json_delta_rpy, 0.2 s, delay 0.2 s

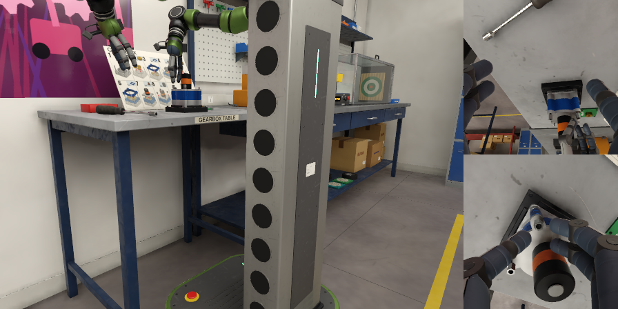R 452 -40 980, 12 -4 -99, 61 -79 11, 18, tips 0 -18 146, 12 17 147, -12 17 146. L 400 188 1012, -10 -36 -93, 97 -26 0, 96, tips 0 57 146, 12 -56 146, -12 -56 146. Base. Camera -528 671 918, 67 -72 -20, -73 -68 1

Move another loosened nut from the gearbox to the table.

{"right": {"position": {"x": -0.3, "y": 0.0, "z": -7.3}, "rotation": {"roll": 0.0, "pitch": 0.0, "yaw": 1.2}}}
